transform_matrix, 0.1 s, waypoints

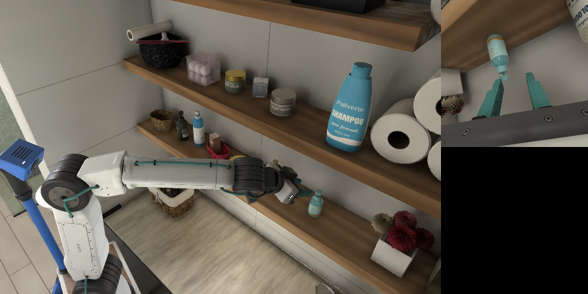R 811 -318 509, 83 -9 -55, 16 98 7, 37. Camera 261 -733 1137, 44 67 -59, 83 -56 -2
matrix: -0.538 0.161 0.827 0.811 0.151 0.984 -0.093 -0.318 -0.829 0.074 -0.554 0.509; gripper: 0.037

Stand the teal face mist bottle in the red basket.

matrix: -0.548 0.135 0.826 0.816 0.099 0.990 -0.097 -0.333 -0.831 0.029 -0.556 0.510
